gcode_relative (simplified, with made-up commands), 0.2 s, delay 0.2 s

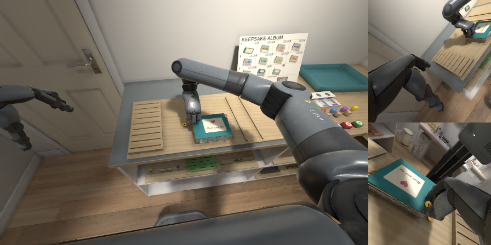R 532 -115 74, 1 0 -100, -100 2 -1, 17, tips 17 29 123, 25 62 125, 6 62 125, -13 40 67. L 373 294 307, 0 1 -100, -94 34 0, 96, tips 17 13 122, 29 -106 123, 6 -107 125, -18 -107 121. Base. Head -8 52. Camera 125 -10 573, 61 -9 -79, -14 -99 0

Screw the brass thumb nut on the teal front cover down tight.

T1 G91 G1 X-0.3 Y0.1 Z0.1 A0.0 B0.0 C-0.5 S0.4
T1 M100 (thumb) 0.0 5.0 -1.9
T1 M100 (index) 0.0 -2.2 -0.9
T1 M100 (middle) 0.0 -1.9 -2.0
T1 M100 (ring) 0.0 0.0 -1.0
